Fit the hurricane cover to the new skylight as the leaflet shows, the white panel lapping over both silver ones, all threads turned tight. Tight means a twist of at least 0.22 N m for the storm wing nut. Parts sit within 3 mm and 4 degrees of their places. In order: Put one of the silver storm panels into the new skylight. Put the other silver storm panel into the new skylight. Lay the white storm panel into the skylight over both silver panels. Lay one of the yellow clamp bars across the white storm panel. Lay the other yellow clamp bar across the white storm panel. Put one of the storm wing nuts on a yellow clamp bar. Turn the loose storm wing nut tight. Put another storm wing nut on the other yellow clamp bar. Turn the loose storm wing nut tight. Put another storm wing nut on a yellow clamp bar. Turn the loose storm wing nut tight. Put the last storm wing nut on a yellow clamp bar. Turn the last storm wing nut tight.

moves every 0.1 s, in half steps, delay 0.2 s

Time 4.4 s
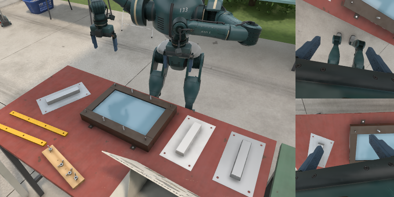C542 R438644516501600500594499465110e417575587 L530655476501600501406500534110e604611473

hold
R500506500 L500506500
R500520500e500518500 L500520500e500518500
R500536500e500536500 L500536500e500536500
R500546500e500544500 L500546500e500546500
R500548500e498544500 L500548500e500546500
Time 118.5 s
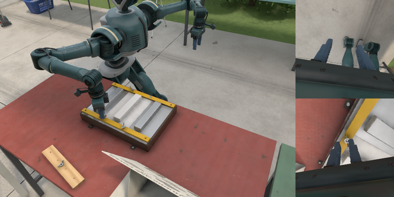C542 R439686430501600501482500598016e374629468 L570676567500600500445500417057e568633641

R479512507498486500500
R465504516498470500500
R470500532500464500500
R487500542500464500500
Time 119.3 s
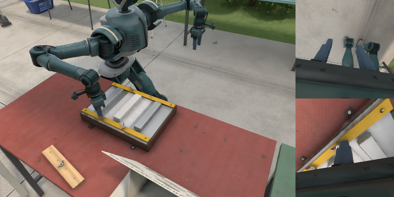C542 R434689437501600500449501586000e369628475 L569676567500600500445500417057e568633641

R535500471502462498500e525512458
R519500459500462498500
R493500456500464500500
R472500463498464500500
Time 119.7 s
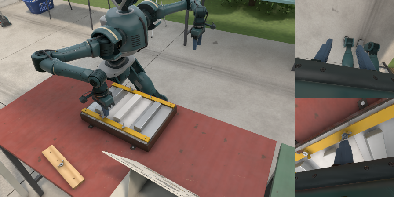C542 R443689434501600501424500565000e375630466 L570676567500600500445500417057e568632641

R459500481498464500500
R455502505500464500500
R463500526500464502500
R473500542500464502500
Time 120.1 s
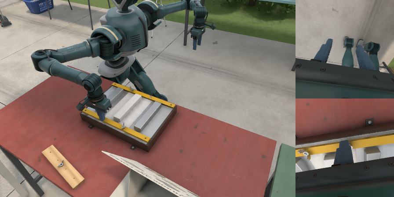C542 R437689430502600501411502545000e373630469 L570676567500600500445500417057e568632641

R503500545500464502500e489506518
R526502541500464502500
R542502517500462500500
R545500495502462500500
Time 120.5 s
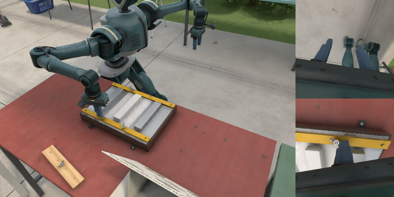C542 R434689437501600500402501519000e369629475 L569676567500600500445500417057e568632641

R539500474502464498500
R523500459500464498500
R497500455498464500500
R474500461498464500500
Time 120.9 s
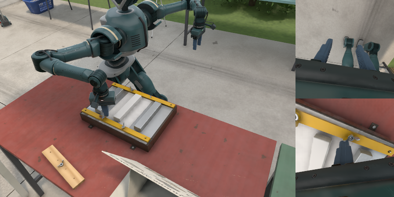C542 R442689436501600501400501491000e374630468 L570676567500600500445500417057e568632641

R459500481500464500500e482502525
R452500498498464500500e475500538
R462502524500464500500e475496542
R479500541500464502500e480496535
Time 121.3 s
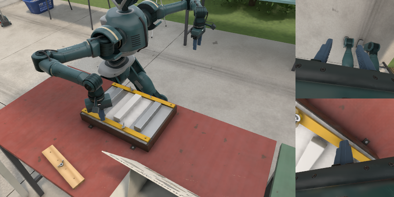C542 R437689429501600500407501464000e374630468 L570676567500600500445500417057e568633641

R500500547500464502500e491500519
R522500540502462500500e500504498
R539502523502462500500
R548500504500464500500
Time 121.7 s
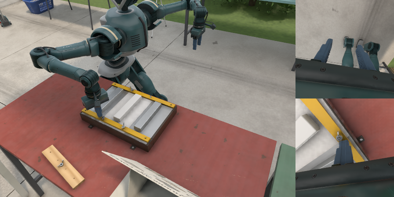C542 R435689438501600500422501437000e369630475 L569676567500600500445500417057e568632641

R538500478500464500500
R525500460500462500500
R501500456500464500500
R478500462500464500500
